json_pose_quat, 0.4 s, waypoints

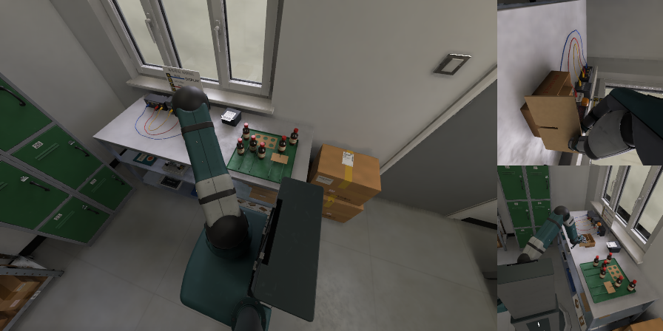R 445 -517 883, -5 -76 -65, 98 -15 11, 0, tips 15 46 123, 16 61 124, 7 45 64. Base. Head -72 54. Camera -38 104 1606, 18 -55 -81, -95 -32 0
{"arm": {"position": [0.445, -0.517, 0.883], "rotation": [0.307, 0.705, 0.574, -0.283], "gripper": 0.000, "thumb": [0.015, 0.046, 0.123], "index": [0.016, 0.061, 0.124], "middle": [0.007, 0.045, 0.064]}, "base": [0.000, 0.000, 0.000], "head": [-1.248, 0.949]}

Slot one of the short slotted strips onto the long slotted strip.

{"arm": {"position": [0.537, -0.571, 0.903], "rotation": [0.331, 0.674, 0.593, -0.290], "thumb": [0.016, 0.052, 0.121], "index": [0.017, 0.055, 0.123]}}
